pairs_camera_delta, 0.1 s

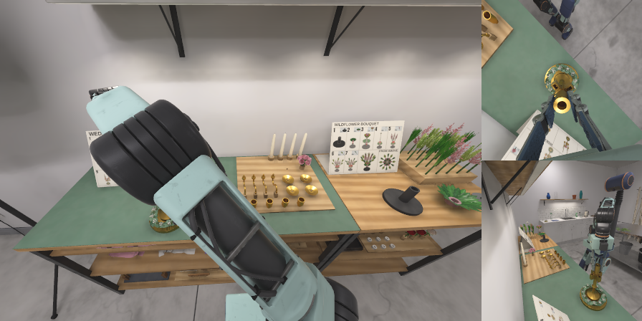R -328 65 587, 0 77 64, -45 57 -68, 30. Base. Camera 677, 0 -77 -64

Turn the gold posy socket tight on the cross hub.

position x=+0 y=+1 z=+1 rotation rx=+0.0 ry=-0.4 rz=-0.3 grip=+10
